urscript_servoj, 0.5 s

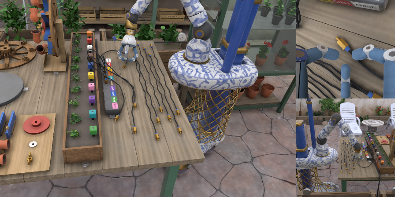R joints 39 33 17 118 39 40 51, 471 -42 28, 18 52 -84, -26 -79 -55, 26, tips 0 -21 133, 18 10 133, -18 10 133. Torso joints 494. Base. Camera 677 1229 805, -21 -75 -63, -97 20 9
servoj([0.6876, 0.5795, 0.2941, 2.0563, 0.6783, 0.7067, 0.8952])
rq_move(209)
set_thumb([0.000, -0.021, 0.133])
set_index([0.018, 0.010, 0.133])
set_middle([-0.018, 0.010, 0.133])
set_torso([0.494])
set_base([0.000, 0.000, 0.0000])

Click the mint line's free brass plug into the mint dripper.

servoj([0.7236, 0.5920, 0.3234, 2.0852, 0.7538, 0.6759, 0.8632])
set_middle([-0.018, 0.011, 0.133])
set_base([0.000, 0.000, 0.0002])
